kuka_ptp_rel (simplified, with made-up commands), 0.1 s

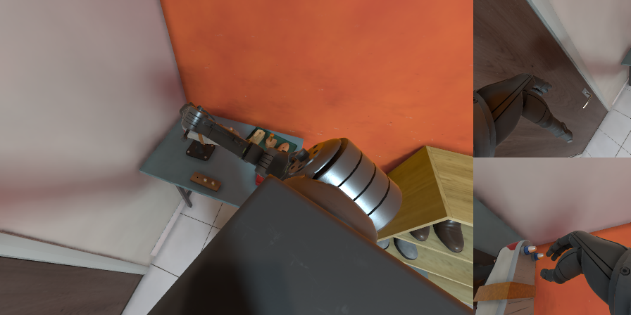R joints 22 28 -14 89 -9 -59 14, 621 -379 995, 23 -49 -84, 96 -2 27, 25, tips 13 20 105, 20 57 106, 5 58 105, -8 34 55, -18 33 50. L joints 16 147 -2 75 150 -81 -10, 366 435 1552, 0 0 -100, -100 0 0, 81, tips 13 10 103, 18 -89 104, 3 -89 105, -11 -90 102, -24 -88 86. Torso joints 862. Base. Head -50 54. Camera 100 -55 1523, 38 -45 -81, -76 -65 0

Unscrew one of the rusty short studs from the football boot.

R: PTP_REL {A1 -0.80, A2 -0.40, A3 0.80, A4 1.00, A5 -2.65, A6 -2.77, A7 1.93}
R: GRIP(24.8)
